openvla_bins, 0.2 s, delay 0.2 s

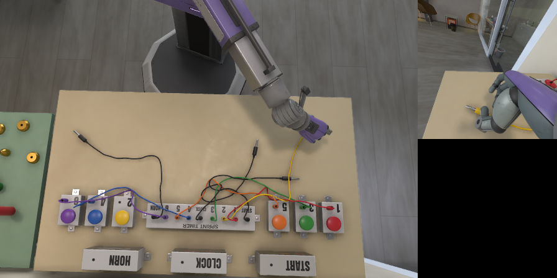R 360 -53 1089, 18 -12 98, 84 53 -9, 17, tips 17 23 105, 17 73 106, 6 36 87, -9 32 78, -18 32 71. Base. Camera 1120, 0 -23 -97

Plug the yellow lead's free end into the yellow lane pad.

128 131 139 129 129 127 47 128 128 128 128 128 128 128 128 128 128 128 128 128 128 128 128 128 128
